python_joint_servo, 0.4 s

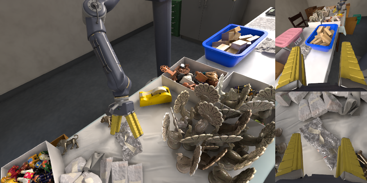R joints 60 70 -102 60 -141 23 99, 572 -833 34, 52 -42 -74, -83 -46 -32, 109. L joints -17 64 8 111 -66 62 -98, 448 368 249, 39 -87 -31, -92 -38 -9, 110. Camera 889 -912 613, -61 35 -71, 63 76 -15
right.servo_j([1.048, 1.218, -1.785, 1.052, -2.457, 0.406, 1.726])
right.gripper.move(0.109)
left.servo_j([-0.288, 1.124, 0.144, 1.945, -1.147, 1.076, -1.705])
left.gripper.move(0.110)

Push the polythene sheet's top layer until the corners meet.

right.servo_j([1.014, 1.240, -1.733, 1.132, -2.601, 0.483, 1.836])
right.gripper.move(0.110)
